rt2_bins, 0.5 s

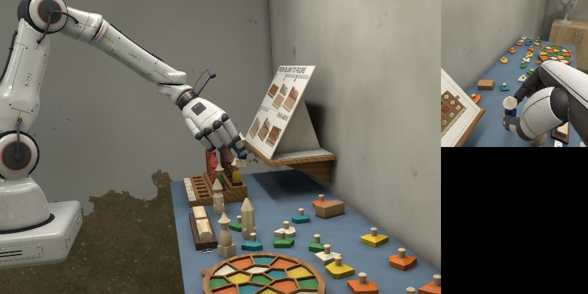R 652 144 176, 55 7 -83, 12 -99 0, 9, tips 22 45 176, 22 88 178, 9 64 89, -15 61 79, -31 59 72. Base. Camera 437 -1289 433, 11 98 -17, 99 -12 -8

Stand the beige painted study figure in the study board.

0 97 157 130 128 128 55 255 128 128 128 128 128 128 128 128 128 128 128 128 128 128 128 128 128 128
